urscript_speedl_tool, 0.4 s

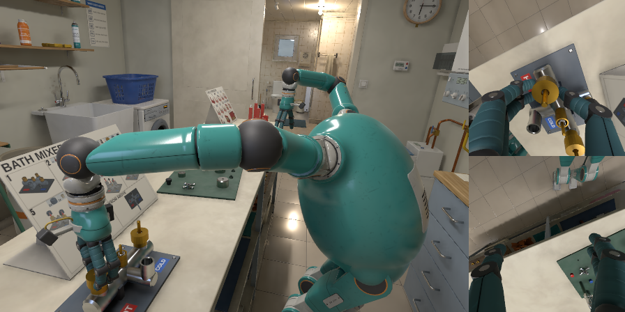R 245 300 1287, 0 100 1, -58 1 -82, 126, tips 0 -75 146, 12 74 147, -12 74 147. L -247 407 453, 2 100 -3, -76 4 65, 31, tips 0 24 145, 12 -25 146, -12 -24 146. Base. Camera 501, 1 33 95, 100 -5 0

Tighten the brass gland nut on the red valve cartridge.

speedl(in_tool([0.000, 0.000, 0.000, 0.00, 0.00, 0.00]), a=5) # right
rq_move(0) # right
set_thumb([0.000, 0.000, 0.000]) # right
set_index([0.000, 0.000, 0.000]) # right
set_middle([0.000, 0.000, 0.000]) # right
speedl(in_tool([-0.005, -0.003, 0.001, -0.02, 0.07, 2.16]), a=5) # left
rq_move(222) # left
set_thumb([0.000, 0.000, 0.000]) # left
set_index([0.000, 0.000, 0.000]) # left
set_middle([0.000, 0.000, 0.000]) # left
set_base([0.000, 0.000, 0.000])
